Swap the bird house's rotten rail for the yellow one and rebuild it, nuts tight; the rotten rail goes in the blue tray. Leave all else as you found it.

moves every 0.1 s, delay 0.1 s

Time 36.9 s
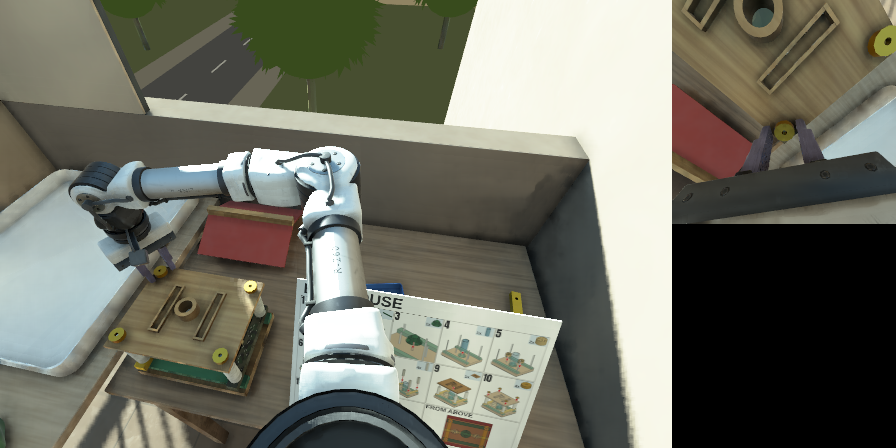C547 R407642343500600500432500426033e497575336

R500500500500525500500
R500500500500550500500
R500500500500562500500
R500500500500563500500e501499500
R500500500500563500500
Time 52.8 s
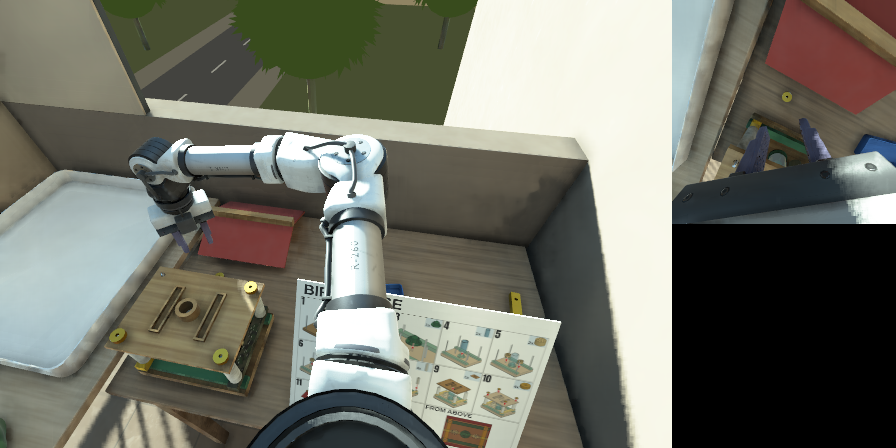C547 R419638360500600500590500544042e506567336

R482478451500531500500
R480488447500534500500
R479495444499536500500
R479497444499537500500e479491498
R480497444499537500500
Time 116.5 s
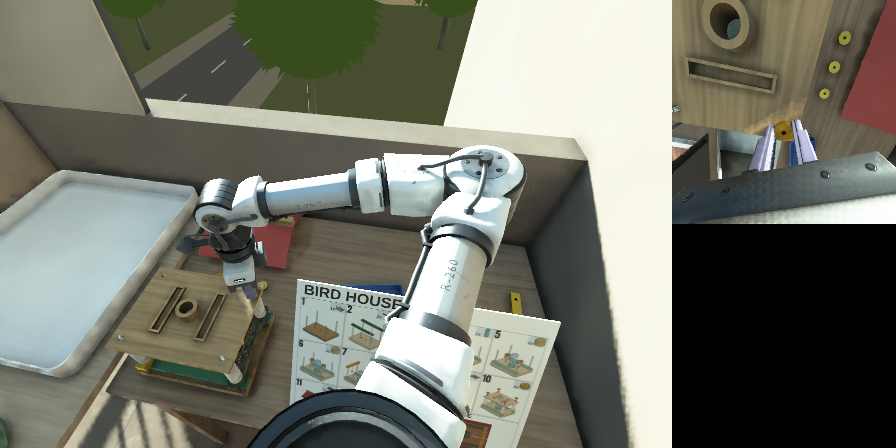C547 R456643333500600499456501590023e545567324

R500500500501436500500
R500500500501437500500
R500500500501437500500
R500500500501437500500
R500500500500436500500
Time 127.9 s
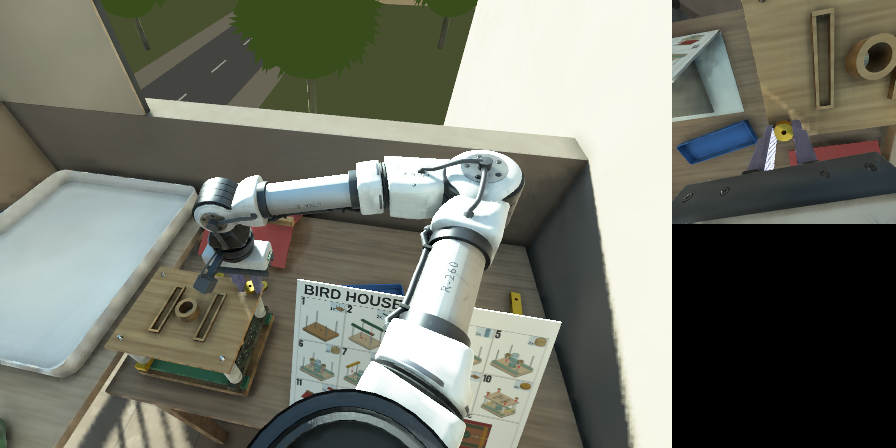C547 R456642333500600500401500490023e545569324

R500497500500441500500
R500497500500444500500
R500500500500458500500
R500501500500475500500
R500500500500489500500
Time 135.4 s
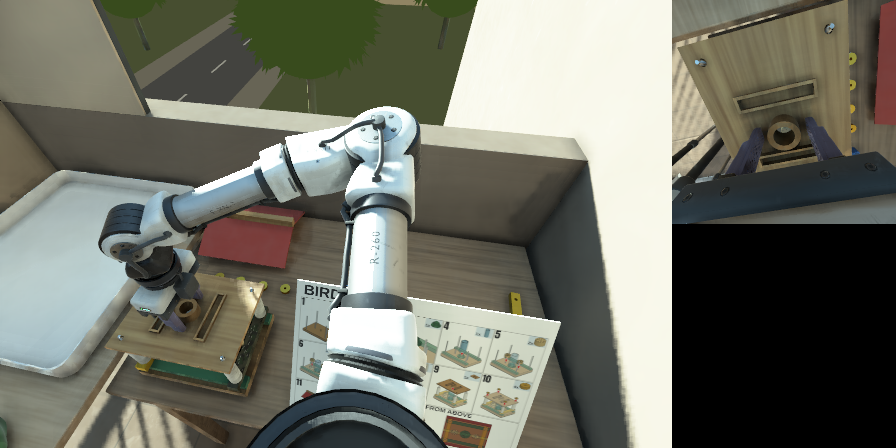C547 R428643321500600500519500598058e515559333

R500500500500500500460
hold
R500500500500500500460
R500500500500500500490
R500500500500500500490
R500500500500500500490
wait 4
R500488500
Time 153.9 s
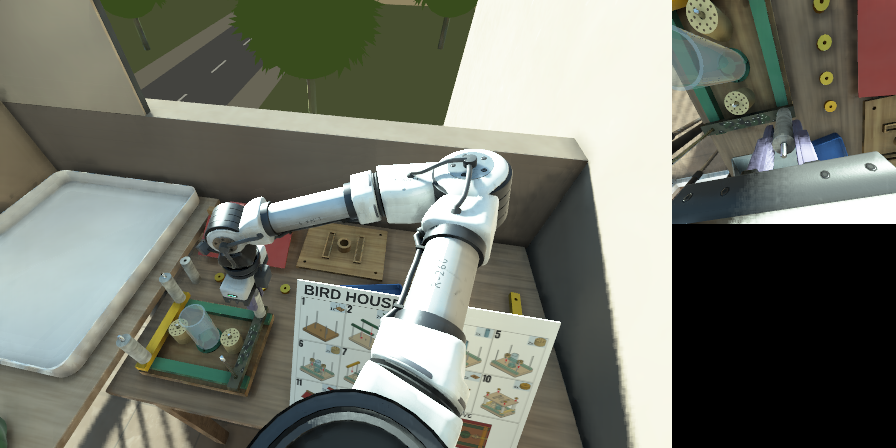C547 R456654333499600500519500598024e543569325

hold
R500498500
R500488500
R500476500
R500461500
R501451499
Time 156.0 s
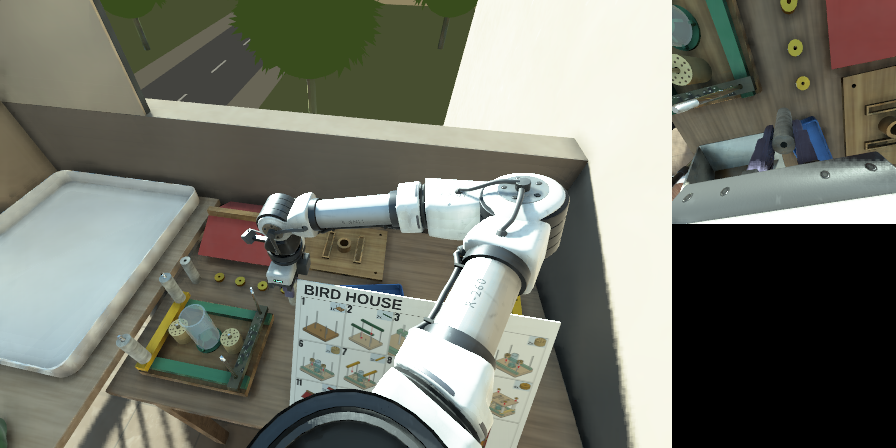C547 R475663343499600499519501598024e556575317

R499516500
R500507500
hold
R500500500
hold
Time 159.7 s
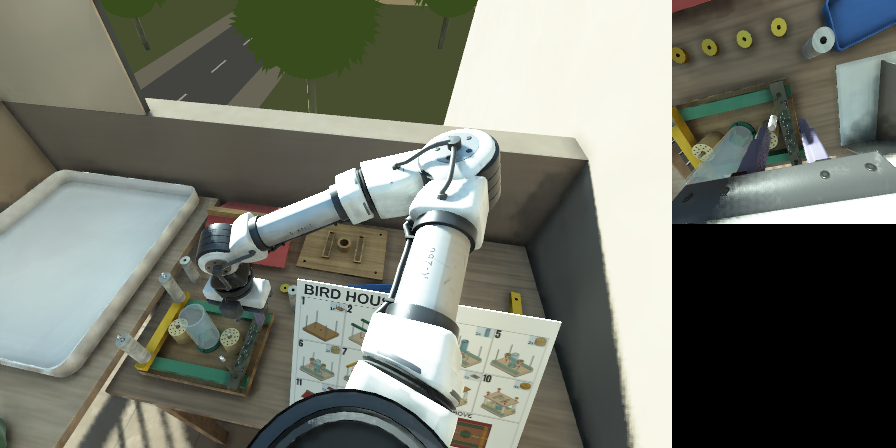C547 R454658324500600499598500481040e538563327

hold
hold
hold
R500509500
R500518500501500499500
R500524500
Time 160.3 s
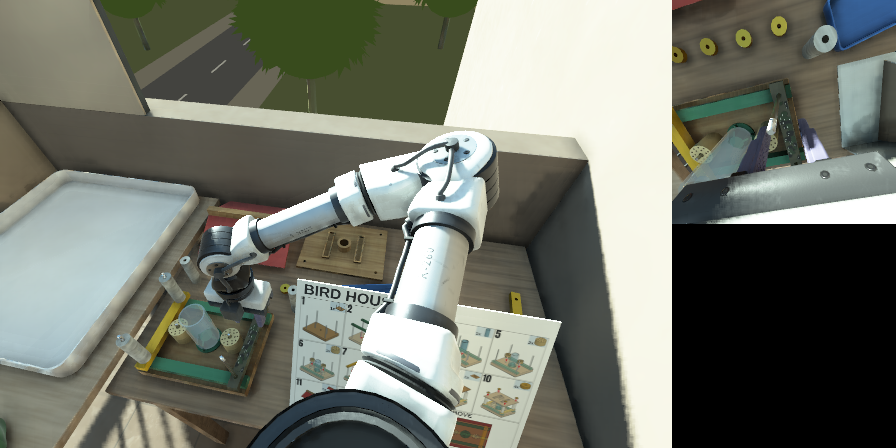C547 R454661324499600499598500481040e537566328

R500524501
R500521500
R500515500
R500508500
hold
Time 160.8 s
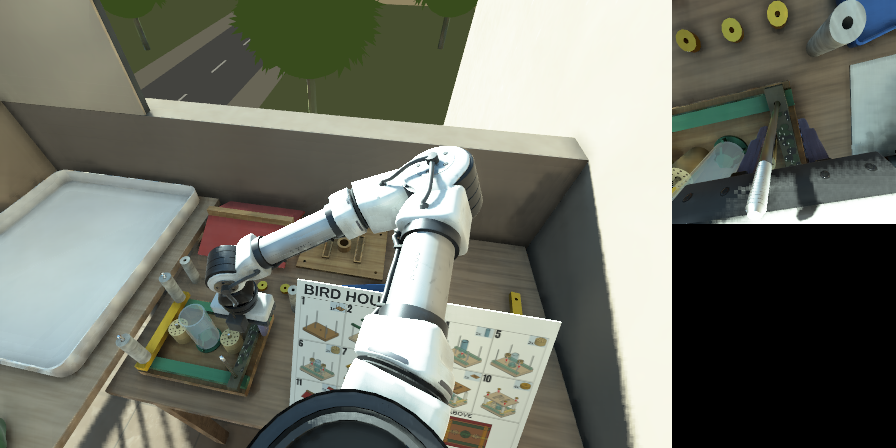C547 R454671324500600500598500481040e535571329

hold
R500499500500500500460
hold
hold
hold
hold
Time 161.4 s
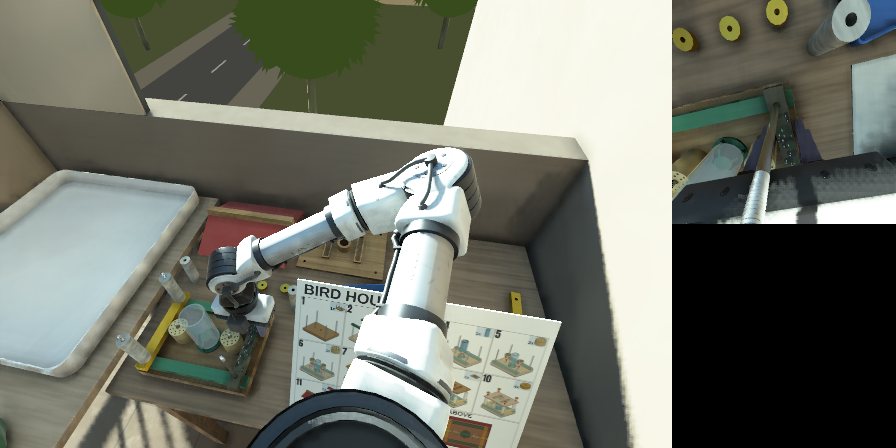C547 R454671324500600500598500481021e535571329

hold
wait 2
R500488500
R500474500
R500458500
R500448499
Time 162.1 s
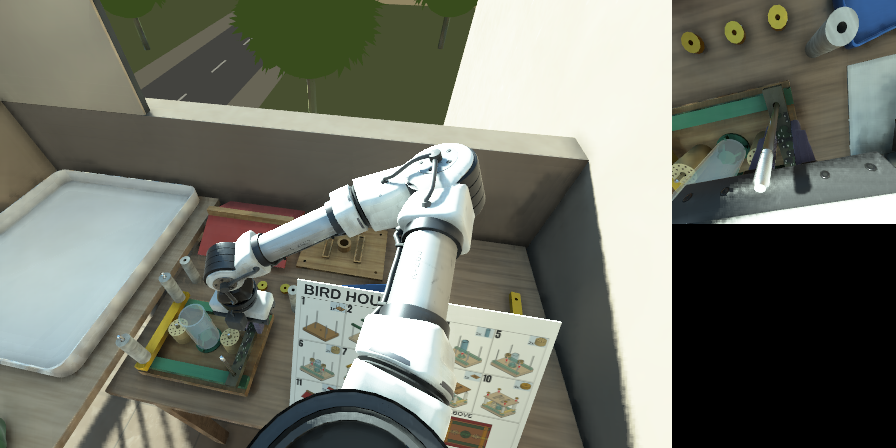C547 R454664324500600500598500481021e537565328

R500442499
R501441499
R504441500499502500500e518479485
R511444503499505500500e523491484
R525456508499513500500e530494479
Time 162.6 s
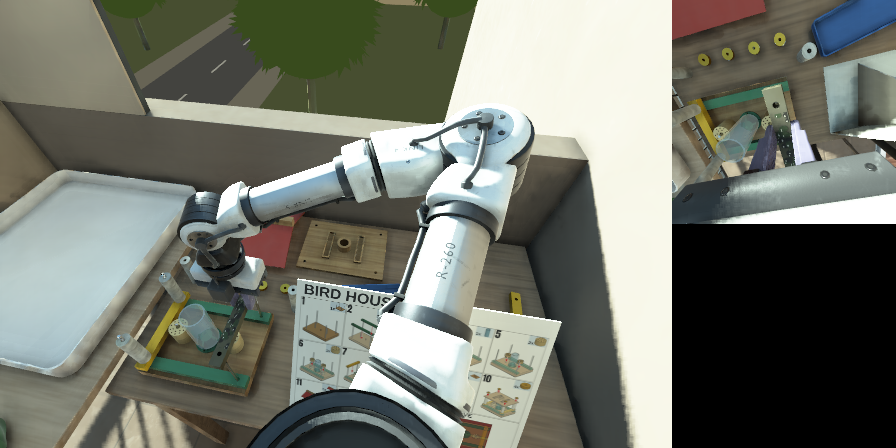C547 R455634324500600500598500479021e544552320

R538471513500521500500
R549489516500527500500
R554502518500529499500
R556509519499530499500
R556511520500531500500
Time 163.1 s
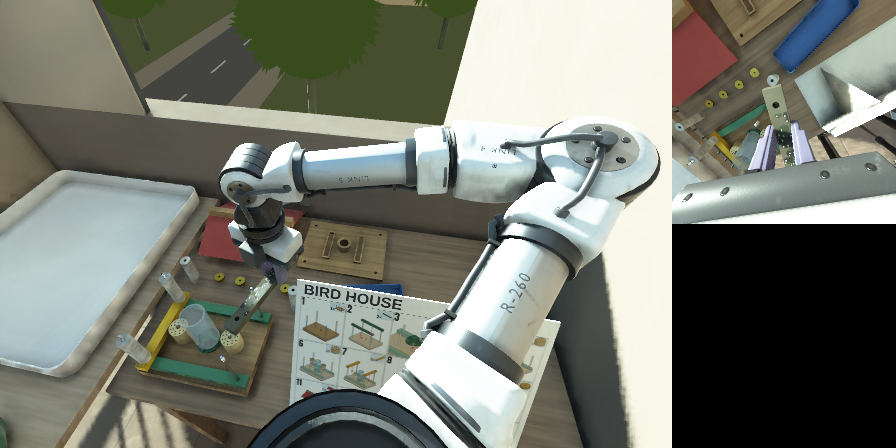C547 R477626331500600500581500442021e564549303

R556511520500531500500
R556511519500530500500
R555511519500530500500
R555513519500530499500
R552519518500528499500e515510479
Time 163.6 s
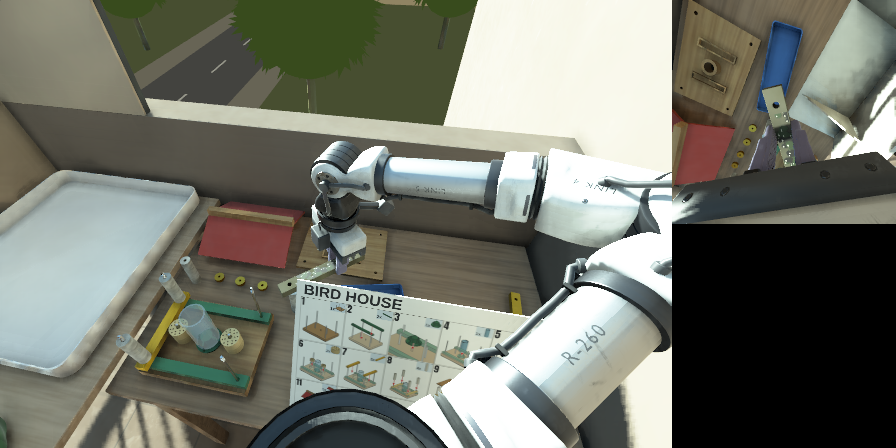C547 R505631341499600499539500408021e576551286

R547528517500526499500
R537540513501521500500
R526549510501514500500
R514554505501508500500
R506552502
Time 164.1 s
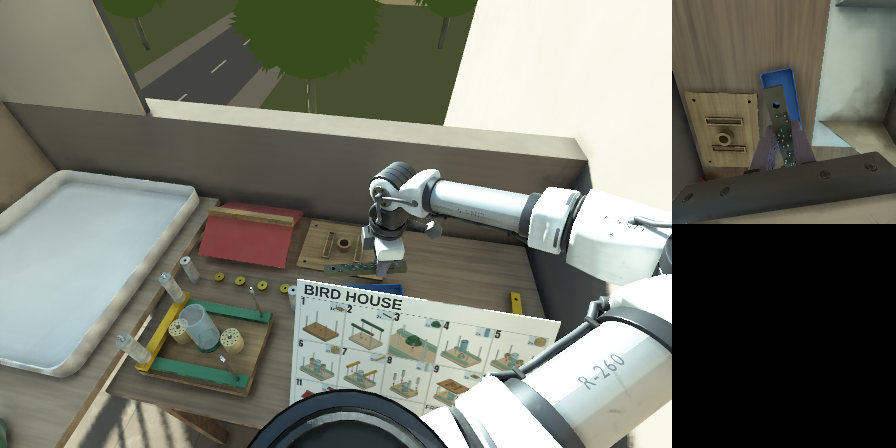C547 R525650348500600499503499400021e581562284

R501542501
R499529500
R499515500
hold
hold
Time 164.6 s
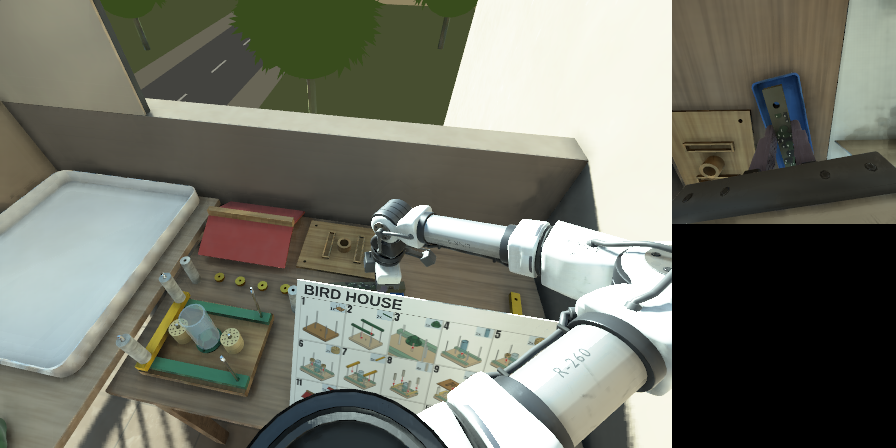C547 R526667348500600500502500400021e581569287

R500499500
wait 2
R494506500
R488514500
R487522499499499500500
R492525499
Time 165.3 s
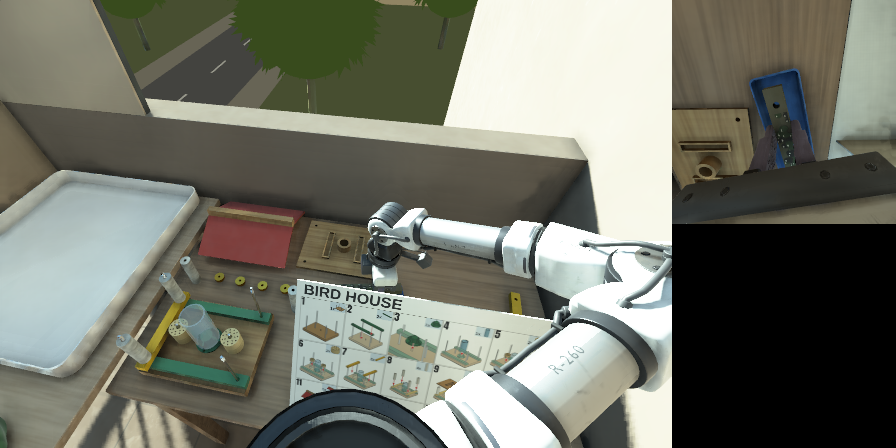C547 R523670348500600500502500400021e579572290

R497523500
R500519500
R500513500
R500509500
hold
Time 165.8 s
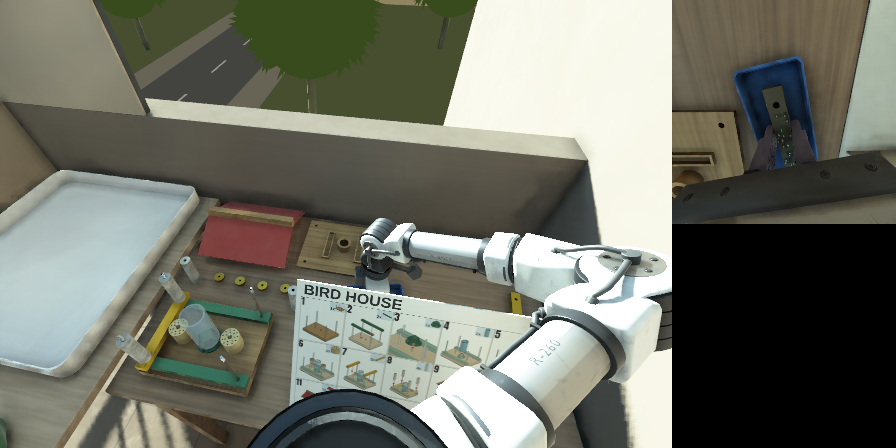C547 R521680347500600499503499400021e578578292

R500501500
hold
hold
R500500500500500500511
hold
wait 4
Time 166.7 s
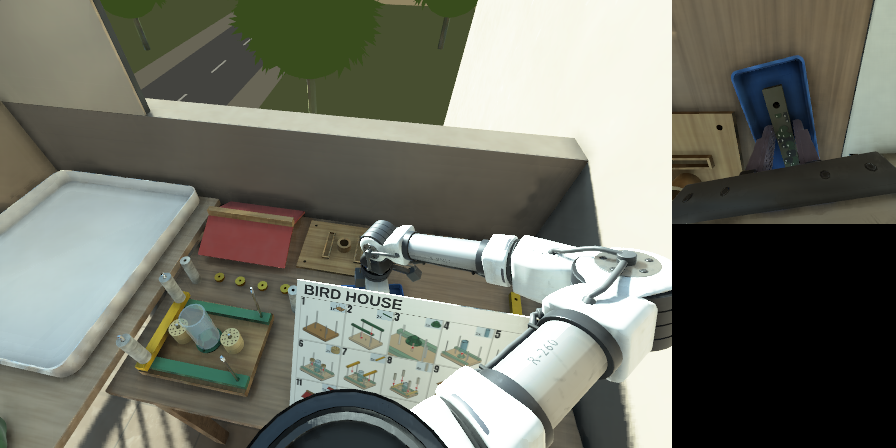C547 R521681347500600499503499400032e578578292

hold
hold
R500489500
R500477500500500500508
R504469500501499500500
R509471498500496500500
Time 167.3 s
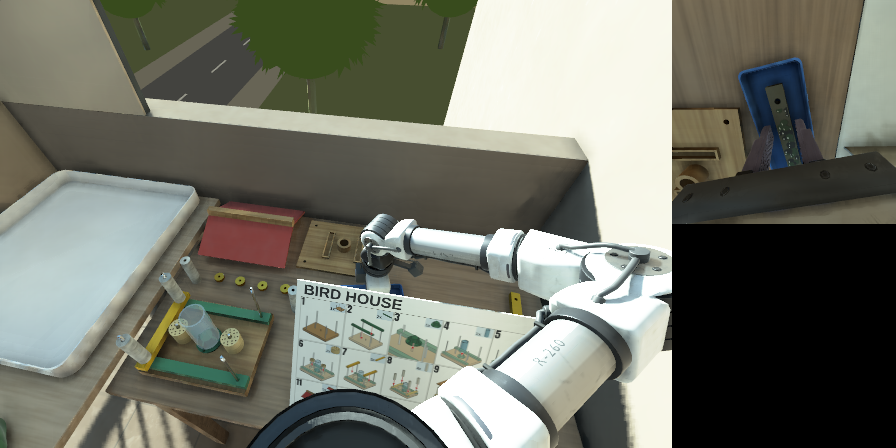C547 R522673348500600500503500400032e579573290

R524480498500491500500
R538491497500485500500
R550497495500481500500
R555498494500478500500
R557497495500478500500
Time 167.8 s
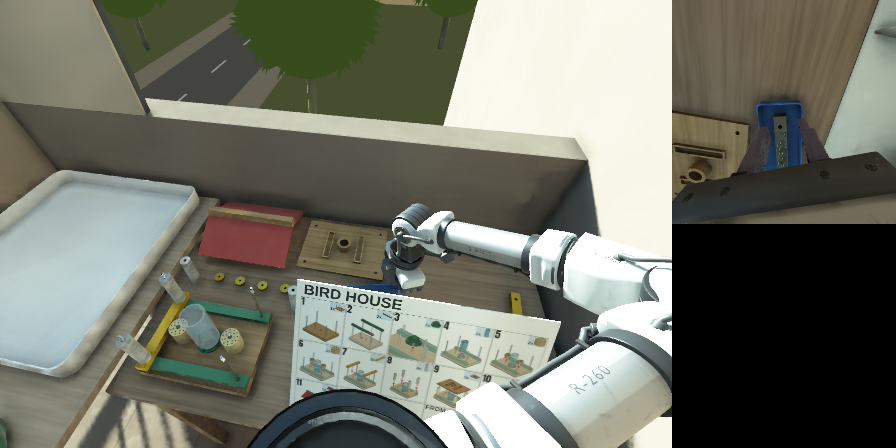C547 R541667346500600500530500404040e585568277

R557498495500477500500
R557498495500477500500
R557498495500477499500
R557497495500478499500e506506477
R557497495500478500500e505508480
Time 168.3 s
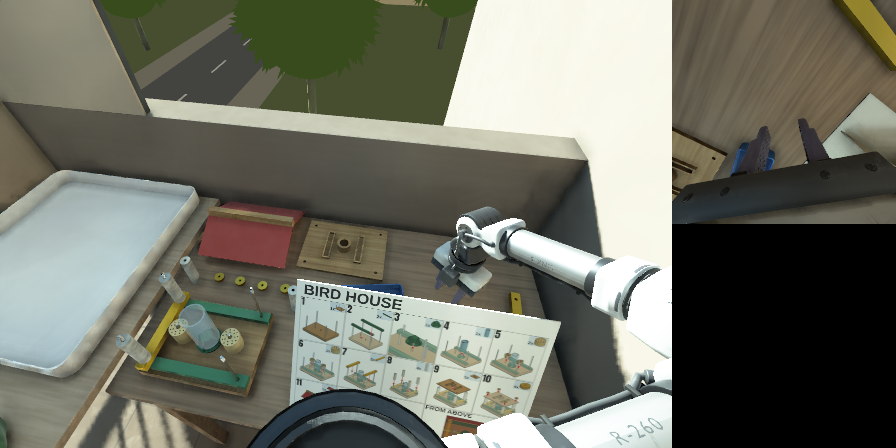C547 R571666343500600500565500424040e588568263

R557498495500477500500
R557498495500477500500
R556497495500477500500
R556497495500478499500
R550499496500480499500
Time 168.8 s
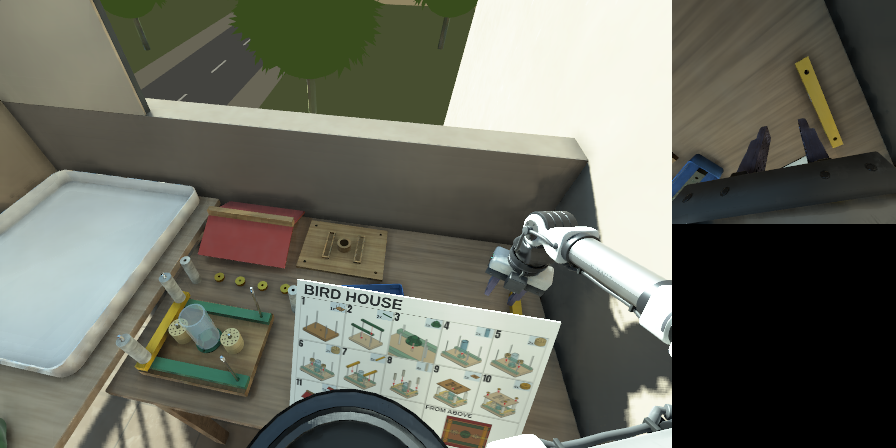C547 R600665340499600500589500455040e590572257

R541502497500483500500
R526509498500489500500
R513514499500495499500
R504511499500498499500
R501504500
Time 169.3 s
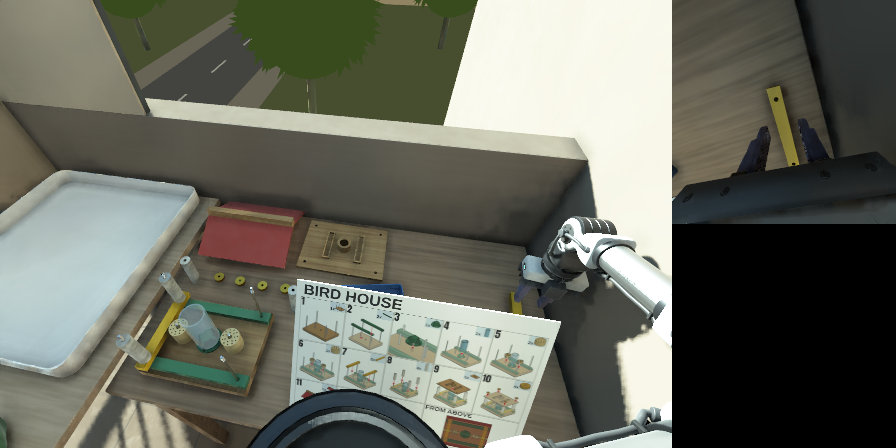C547 R612669339500600499596500471040e590577258

hold
hold
hold
R497508498
R494516496
R494524496
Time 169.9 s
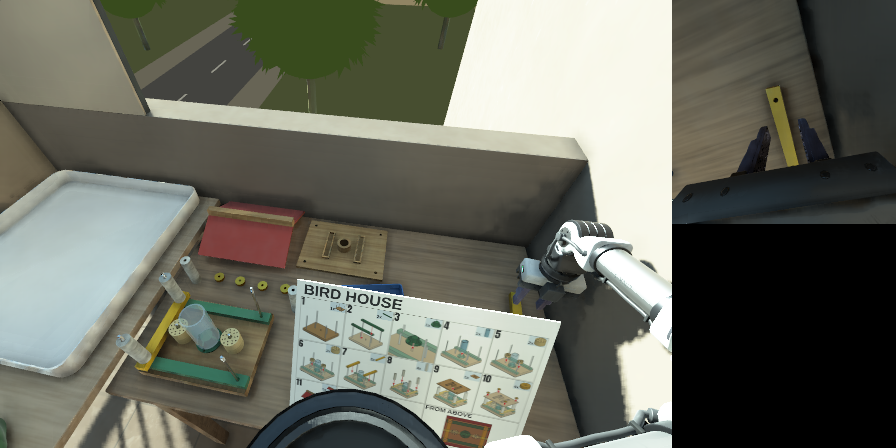C547 R611672339500600499596500471040e590578258

R497526498
R499522500
R500516500
R500508500
hold
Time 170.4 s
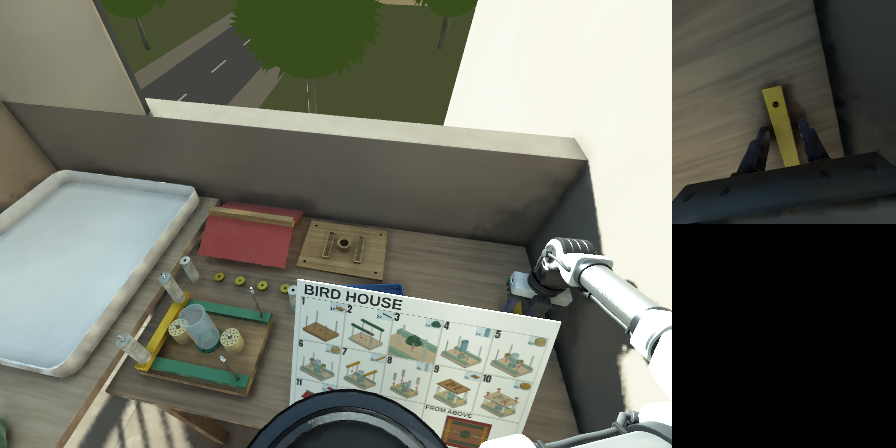C547 R610681338500600499596500471040e590583259

hold
R500500500500500500460
hold
hold
hold
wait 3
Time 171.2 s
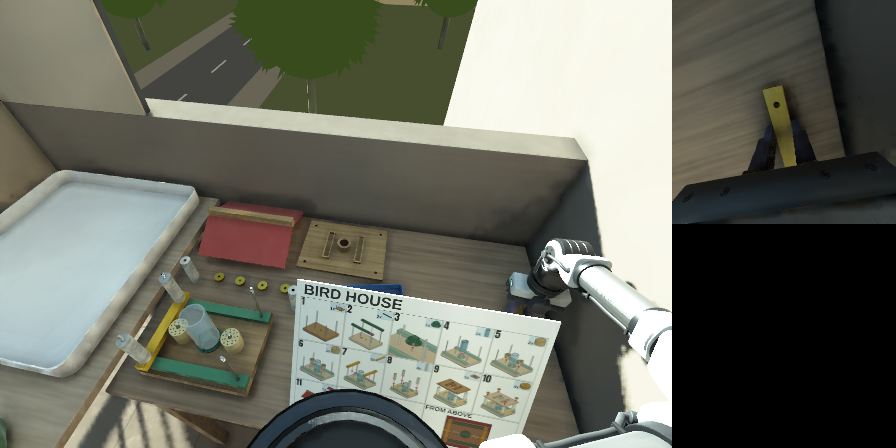C547 R610681338500600499596500471021e590583259

hold
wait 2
R500488500
R500475500
R500459500
R498451500
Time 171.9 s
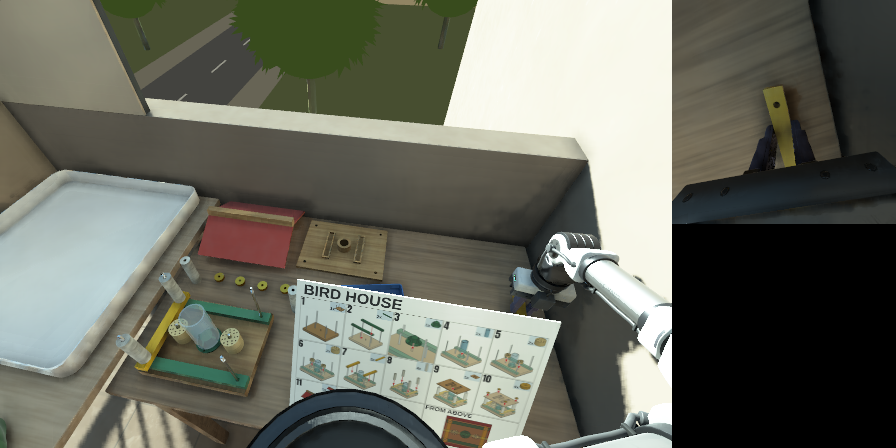C547 R610672338500600500596500471021e590578257

R493445501
R485447502
R473454505
R461463507500499501500
R452476509
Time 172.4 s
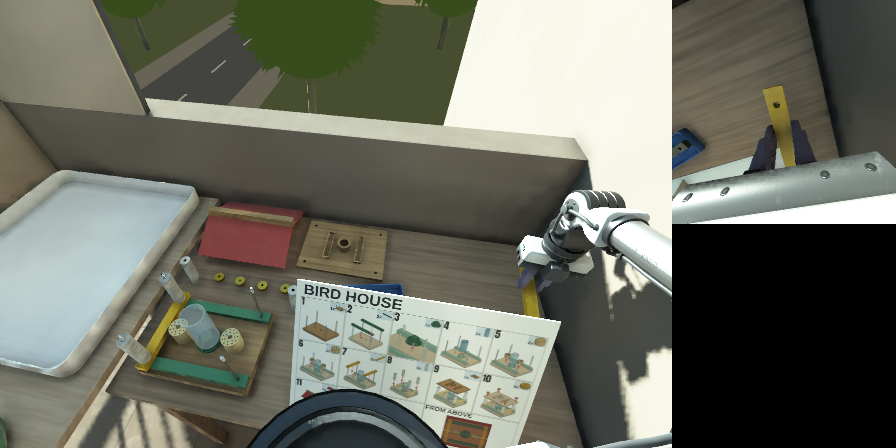C547 R600648340500600500596500471021e589562254

R447486510500499500500
R444492511
R443494511
R444495511500499501500
R444495511e495496521
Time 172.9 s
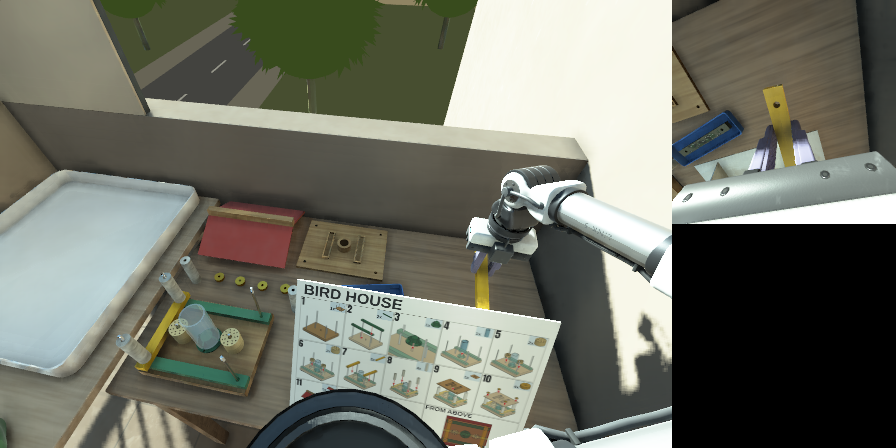C547 R572643345500600500596500472021e586555261

R444495511e494497524
R444495510
R444495511500499500500
R443495511
R443495511
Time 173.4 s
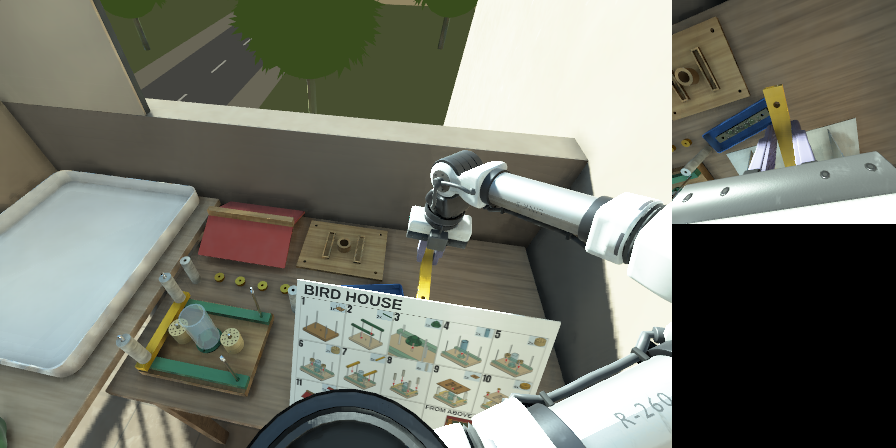C547 R543640351500600500596500473021e582553274

R444494510500499501500
R444494510
R444495510500499500500
R443495511500499500500
R443495511
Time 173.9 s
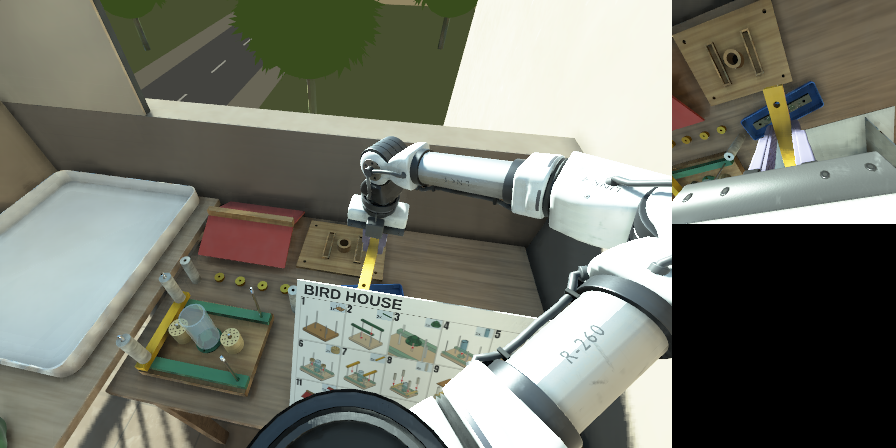C547 R514637356500600500597500475021e572551293

R444494509
R444494507500499500500
R444495501e473504531
R444496493500499501500e477515529
R447497482500498501500e481514523
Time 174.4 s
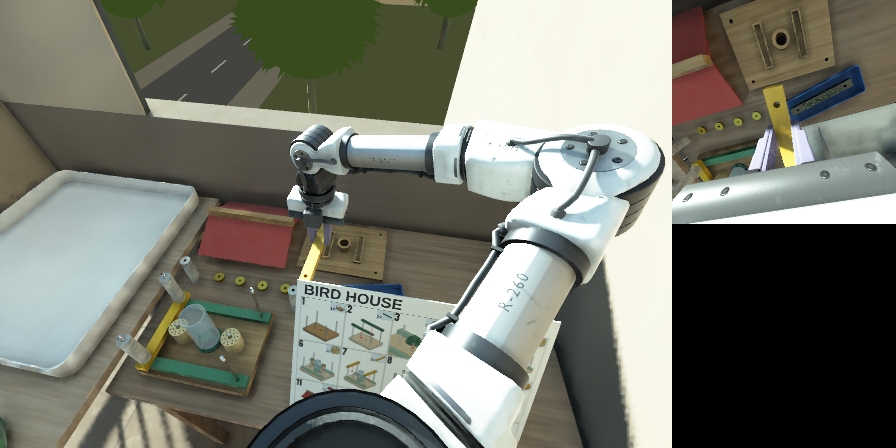C547 R485635358500600500597500476021e558552310

R451497473
R457498464500498500500
R462498458500498500500
R467500454500498500500
R471500453500498500500e484496509
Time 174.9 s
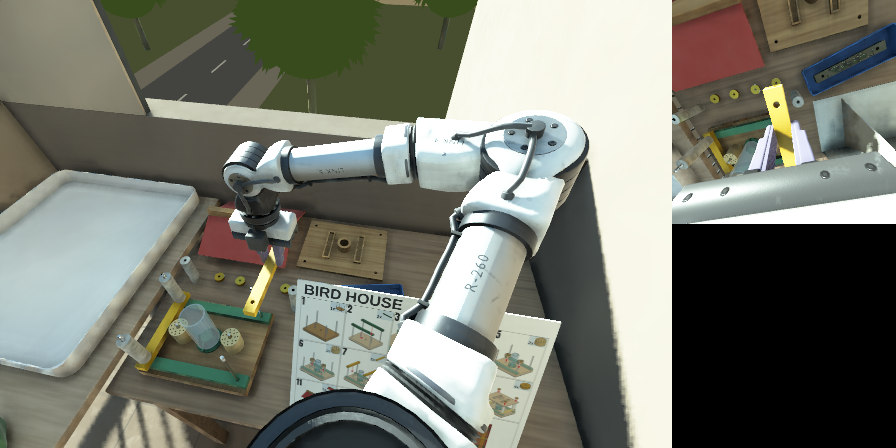C547 R463634340500600500598500479021e548551317

R475501456499498500500e488511512
R479504463e491517513
R486510477499499501500e491515510
R493514489e493508506
R498511496e497506503
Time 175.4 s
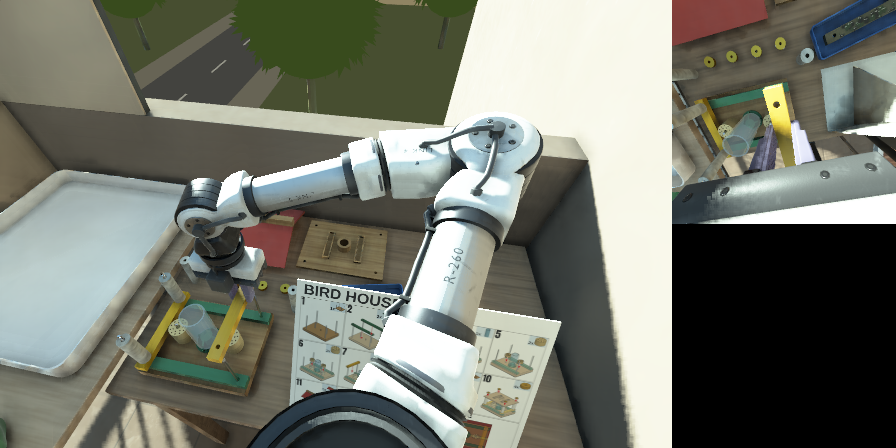C547 R454637324500600500598500481021e542556323

Re499502501
hold
hold
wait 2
R499501500500500499500
R499502500
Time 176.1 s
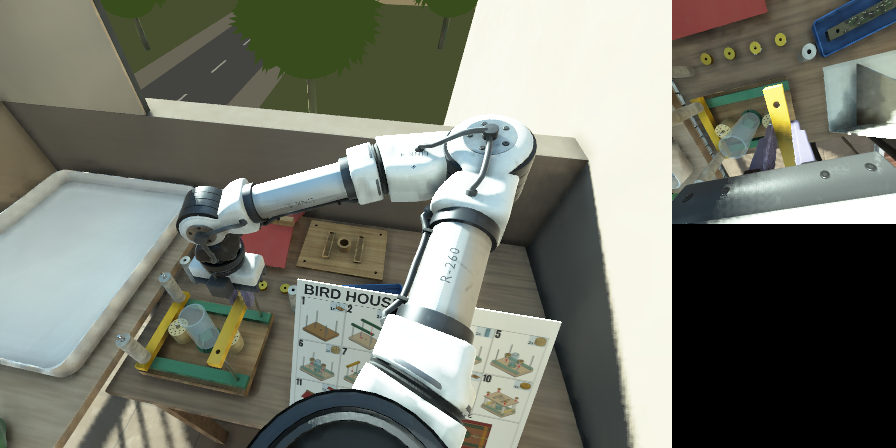C547 R454638324500600499598500481021e542556323

R500503500
R500503500
R500503500
R500503500
R500503500
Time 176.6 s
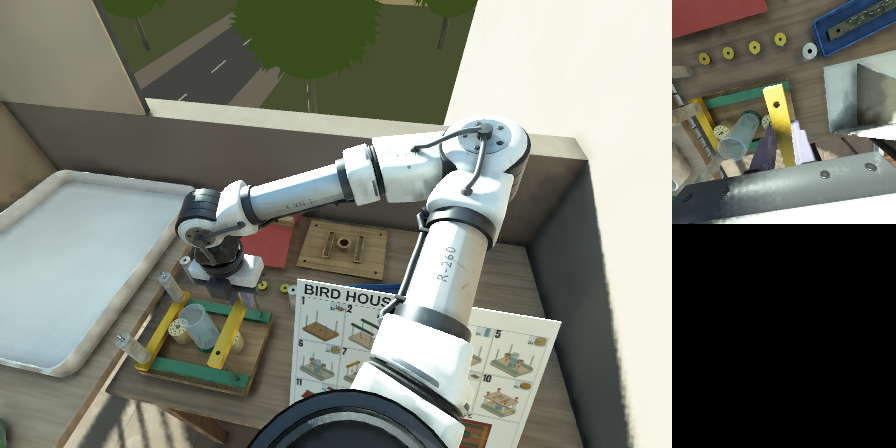C547 R454640324501600499598499481021e541557324

R500503500
R500503500
hold
hold
hold
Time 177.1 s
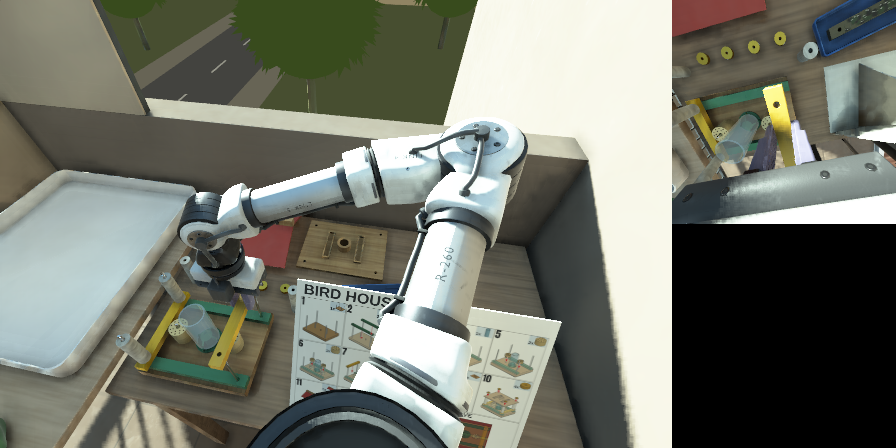C547 R454641324501600499598499481021e541557324

R500509500
R500519501
R500527501
R500529500
R500530500
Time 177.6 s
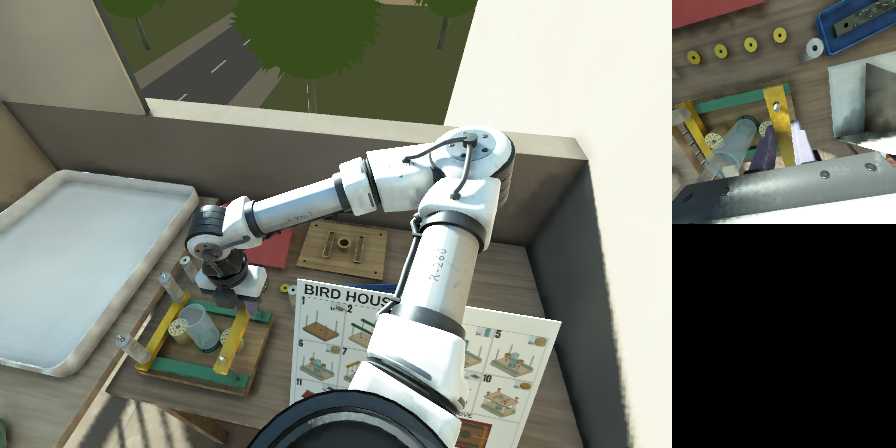C547 R454651324501600499598499482021e540562326

R500531501
R500531501
R500530501
R500526501
R500522501
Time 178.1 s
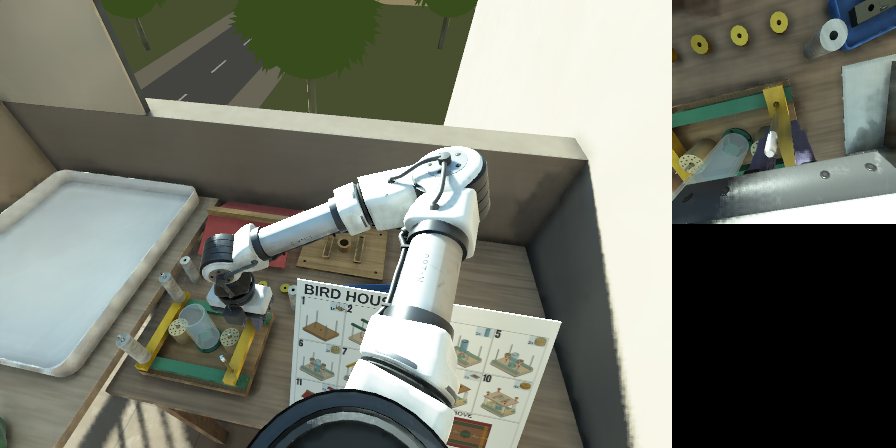C547 R454666324501600499598499482021e537571328

R500516501
R500511501
R500505501
hold
hold
R500500500500500500500
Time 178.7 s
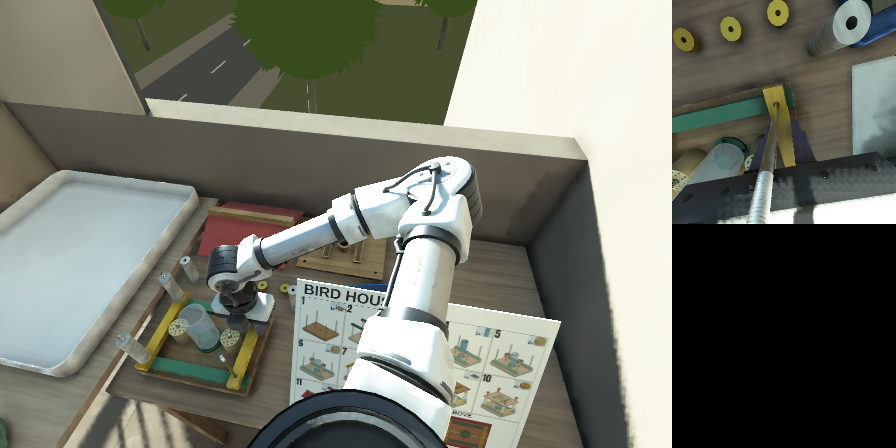C547 R454670324500600499598499482021e536574329

hold
hold
hold
R500500500500500500519
hold
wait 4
